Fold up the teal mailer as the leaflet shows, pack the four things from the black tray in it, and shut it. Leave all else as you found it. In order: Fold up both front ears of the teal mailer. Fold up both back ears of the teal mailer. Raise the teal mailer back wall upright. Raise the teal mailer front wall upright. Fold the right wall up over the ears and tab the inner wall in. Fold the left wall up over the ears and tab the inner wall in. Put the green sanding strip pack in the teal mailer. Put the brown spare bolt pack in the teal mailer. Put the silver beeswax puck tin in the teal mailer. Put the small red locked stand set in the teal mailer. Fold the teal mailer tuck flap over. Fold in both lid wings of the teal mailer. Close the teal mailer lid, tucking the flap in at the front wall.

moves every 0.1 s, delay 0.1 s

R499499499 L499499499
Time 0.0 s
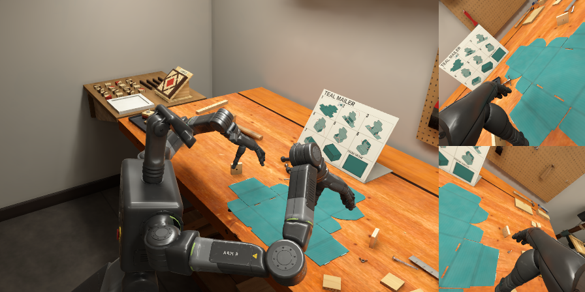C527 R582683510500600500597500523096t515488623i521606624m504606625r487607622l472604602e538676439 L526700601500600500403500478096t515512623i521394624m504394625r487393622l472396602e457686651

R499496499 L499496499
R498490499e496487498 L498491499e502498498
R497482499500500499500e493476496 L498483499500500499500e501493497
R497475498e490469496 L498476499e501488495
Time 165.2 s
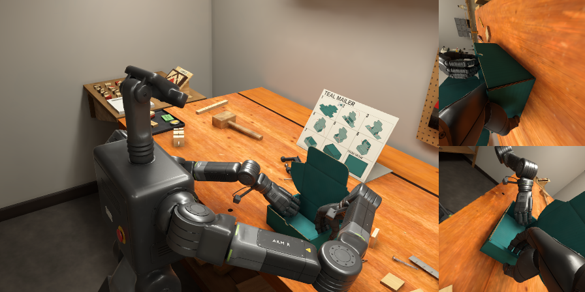C527 R583710507501600500451500587026t515526624i521568625m504567626r488568622l473570609e561661420 L562723557556568547449484585017t514470624i521439625m504437624r488439621l473438609e453695583

Rm501498499 L501516505
hold
Lt500499500
hold
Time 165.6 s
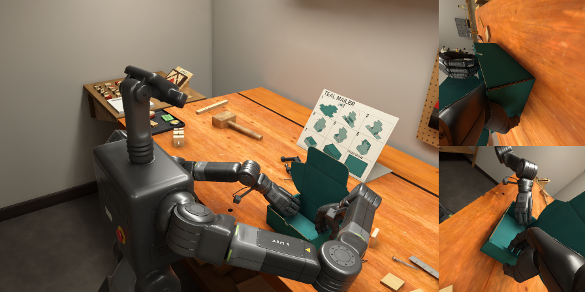C527 R583710507501600500451500587027t515526624i521568625m504567625r487568622l473570609e561661420 L562724557556568547449484585017t514470625i521439625m504437624r488439621l473438609e453695583

hold
Lt500499499
hold
Lt500499499
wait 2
R499500501500500500500m500498499 L500510504
R498499502 L499505502
R498499502 L498501501
Rm499499500 L497498500
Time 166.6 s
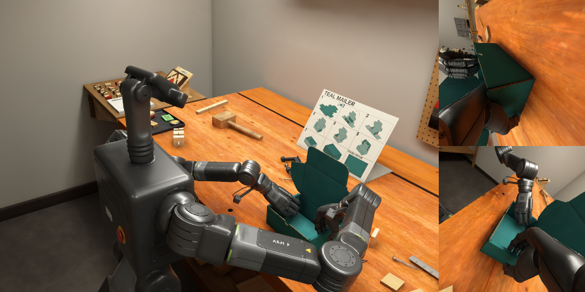C527 R582710507501600500451500587026t515526624i521568625m504567625r488567622l473570609e561661420 L561724558556568547449483585016t514469624i521439625m504437624r488439621l473438609e453695583

Rr500501500 L497495500t499499501
R498498500 L497494500
Rm500501500 L498494500
hold
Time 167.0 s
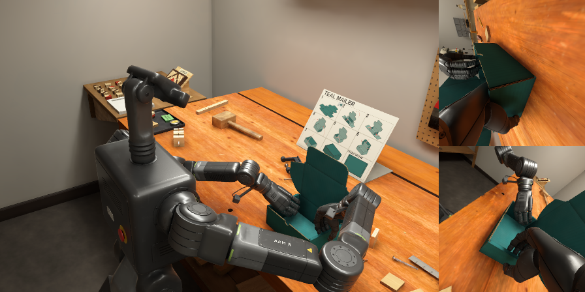C527 R582710507500600500451500587026t515526624i521568625m503566625r488568622l473570609e561661420 L561722558557566548449483584015t513468625i521439625m504437624r488439621l473438609e452695584

Lt500501500
hold
Lt501502499r500498500l500498500
R499495500 Lt501505499i500495500m500496500r500493500l500492500
R500488499 Lt501505500m500496501
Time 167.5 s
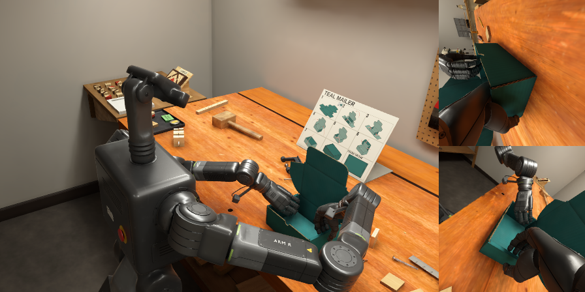C527 R582710507500600500451500587026t515526624i521568625m504567625r488568622l473570609e561661420 L561721558558565549449483584016t514469624i521439625m504437624r488438621l473437609e452695584

R503483497500499500500 L498494499499500501500i500495501m500496501
R505485494500498500500 L496484498498500502500
R506491493500498500500 L496477498495499506500
R504497495 L495478499492498510500t501500500
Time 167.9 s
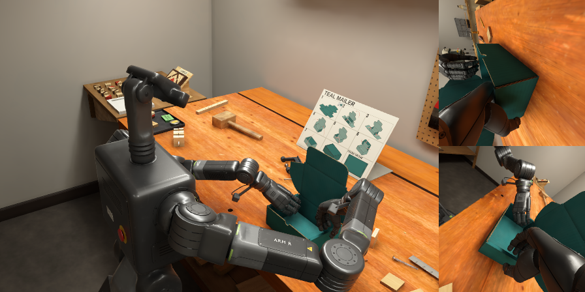C527 R583705506500600500450500587026t515526624i521568625m504567625r488568622l473570609e562660420 L561719557557567548449483584026t514474624i521433626m504433625r488433621l473430609e452694584

R502500497500499500500 L496482499488497513500
L495486498487497515500
L495486498486497516500
L495487498486498516500
